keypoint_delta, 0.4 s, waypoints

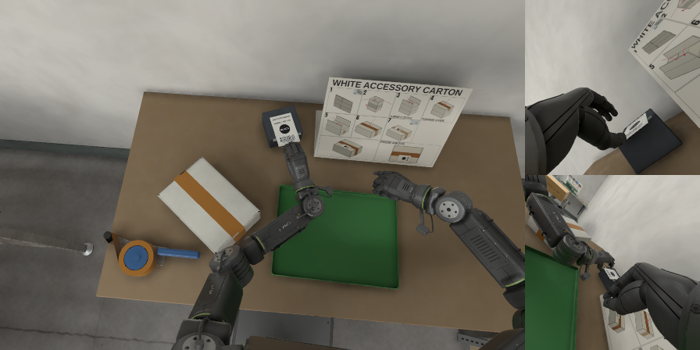R 323 878 250, -28 94 20, -77 -34 54, 0, tips 12 34 104, 18 42 106, 3 41 105, -10 42 102, -23 75 92. L 101 954 409, -22 57 79, 15 82 -55, 30, tips 12 -18 105, 18 -61 106, 3 -61 105, -10 -61 102, -23 -63 92. Base. Camera 1066, 0 95 32, 100 0 0

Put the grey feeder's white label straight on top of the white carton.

R500500500t501504498i500498499m500500499l501500500 L493527523502504498500497503t500500500m500499500r500500500l500500500 B500500500
